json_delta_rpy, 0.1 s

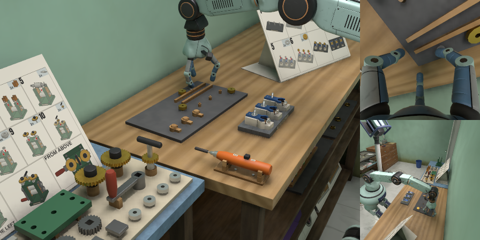R 675 -76 32, 0 -13 -99, 90 43 -6, 72, tips 0 -44 147, 38 22 147, -38 22 147. Base. Camera -14 1125 584, 48 -75 -46, -85 -53 -2

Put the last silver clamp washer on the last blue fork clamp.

{"arm": {"position": {"x": 0.5, "y": 3.6, "z": 1.0}, "grip": 0.50}}
